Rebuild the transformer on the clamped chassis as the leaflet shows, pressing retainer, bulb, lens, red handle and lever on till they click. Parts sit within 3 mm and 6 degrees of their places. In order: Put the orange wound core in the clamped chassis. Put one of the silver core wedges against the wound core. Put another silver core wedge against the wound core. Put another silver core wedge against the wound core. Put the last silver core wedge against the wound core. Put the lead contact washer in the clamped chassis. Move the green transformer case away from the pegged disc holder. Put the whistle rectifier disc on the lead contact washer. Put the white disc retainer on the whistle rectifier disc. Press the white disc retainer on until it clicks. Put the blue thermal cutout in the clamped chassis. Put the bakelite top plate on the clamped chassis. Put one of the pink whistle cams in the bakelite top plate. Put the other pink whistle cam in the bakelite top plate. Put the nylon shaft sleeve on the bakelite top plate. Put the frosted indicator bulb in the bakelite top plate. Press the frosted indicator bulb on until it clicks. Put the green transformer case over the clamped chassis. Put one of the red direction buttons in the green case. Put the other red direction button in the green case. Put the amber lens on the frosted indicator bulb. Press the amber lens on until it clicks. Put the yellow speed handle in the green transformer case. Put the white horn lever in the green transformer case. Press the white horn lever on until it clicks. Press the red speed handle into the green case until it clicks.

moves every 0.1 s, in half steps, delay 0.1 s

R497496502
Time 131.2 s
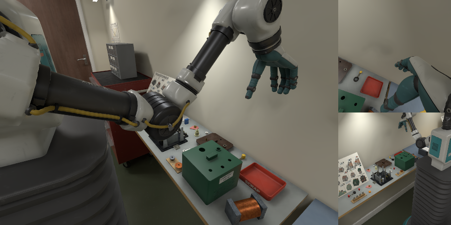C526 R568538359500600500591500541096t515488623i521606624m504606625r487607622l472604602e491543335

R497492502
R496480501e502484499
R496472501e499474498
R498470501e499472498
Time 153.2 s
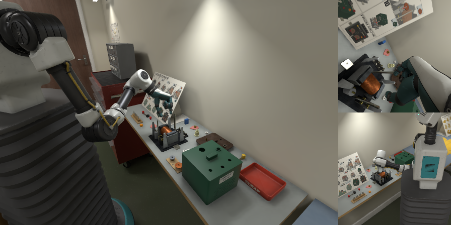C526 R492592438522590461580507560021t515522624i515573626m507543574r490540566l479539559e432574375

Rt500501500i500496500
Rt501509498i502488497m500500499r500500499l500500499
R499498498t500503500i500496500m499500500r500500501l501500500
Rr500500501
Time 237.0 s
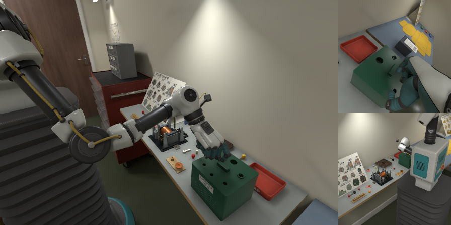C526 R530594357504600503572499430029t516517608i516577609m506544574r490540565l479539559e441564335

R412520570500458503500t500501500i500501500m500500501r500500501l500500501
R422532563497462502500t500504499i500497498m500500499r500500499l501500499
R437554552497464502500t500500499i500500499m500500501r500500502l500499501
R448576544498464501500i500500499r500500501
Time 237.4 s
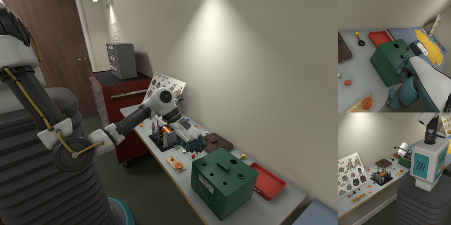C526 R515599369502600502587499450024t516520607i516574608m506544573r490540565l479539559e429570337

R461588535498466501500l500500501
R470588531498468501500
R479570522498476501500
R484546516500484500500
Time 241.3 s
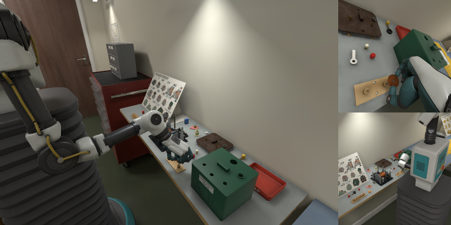C526 R508619375499600494597499477016t517525606i517568608m506545565r490541558l478541552e415575340

R520384476461498511500
R519386474461498511500
R513408481467498509500
R508438487477500506500
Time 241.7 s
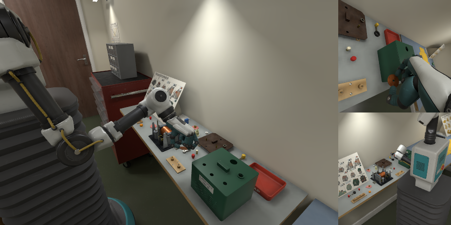C526 R511597369493595470598500478016t517525606i517568608m506545565r490541558l478541552e425573346

R503470493488500504500
R500486497
hold
hold
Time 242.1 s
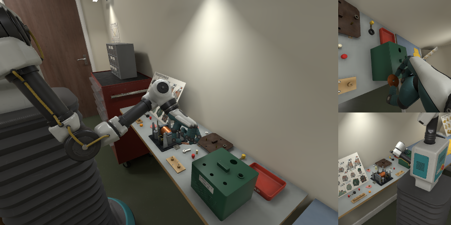C526 R512591367491592463598500478016t517525606i517568608m506545565r490541558l478541552e429572349

hold
B501503502
B503512506
B506526512
B508540519
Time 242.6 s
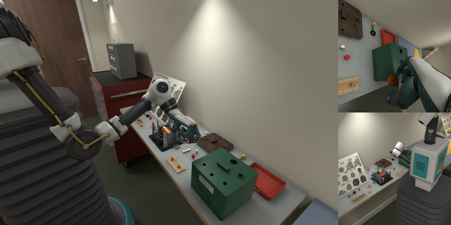C526 R511592370492592463598501479016t517525606i517568608m506545565r490541558l478541552e428572351

B510551524
B512558528
B513563530
B513563530
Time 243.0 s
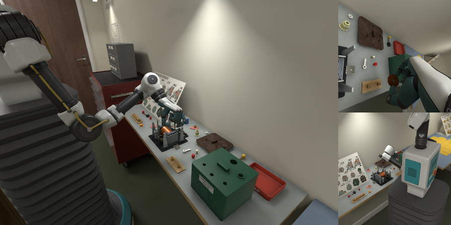C526 R498591406495592462599500488016t517525606i517568608m506545565r490541558l478541552e417572380

B512558528
B511552526
B509542521
B507531515
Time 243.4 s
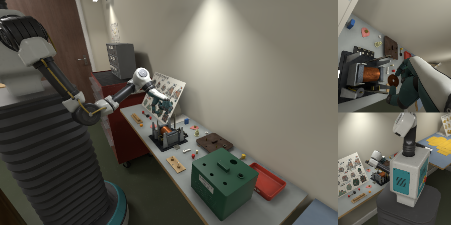C526 R486591432498592461600500494016t517525606i517568608m506545565r490541558l478541552e409572398

B504516507
hold
hold
hold
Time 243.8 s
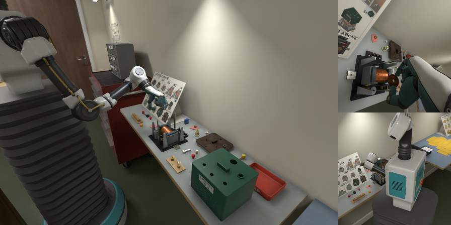C526 R482591440498592461600500496016t517525606i517568608m506545565r490541558l478541552e404572407

hold
hold
hold
hold
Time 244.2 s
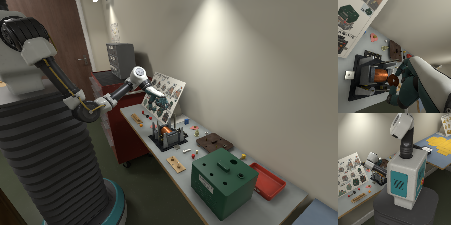C526 R483591439498592462600500496016t517525606i517568608m506545565r490541558l478541552e404572407

hold
hold
hold
R491510491490500500500
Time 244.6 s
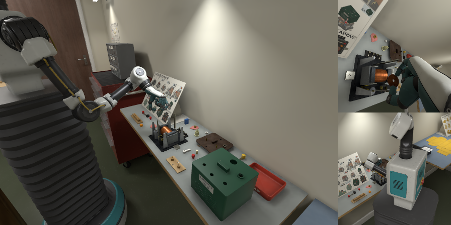C526 R483592439498592462600500496016t517525606i517568608m506545565r490541558l478541552e404572407

R484526482481500501500
R478554469471500501500
R476570463467498502500
R481578469473498500500
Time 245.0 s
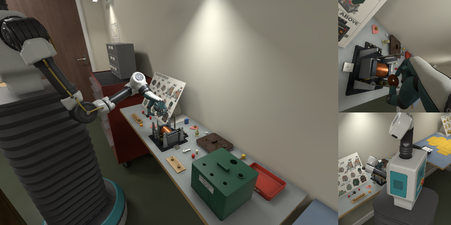C526 R479601433498584446600501496016t517525606i517568608m506545565r490541558l478541552e399574407

R488572484483498500500
R494556492
R497534500
R498514501
